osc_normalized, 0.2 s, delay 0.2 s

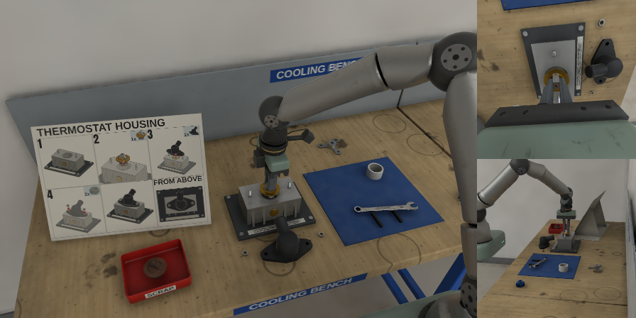R 513 219 959, 0 1 -100, -100 -1 0, 11. Camera -142 477 1657, 73 -19 -66, -26 -96 -1

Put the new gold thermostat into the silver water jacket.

[0.000, -0.001, -0.024, 0.000, 0.000, 0.000, 1.00]
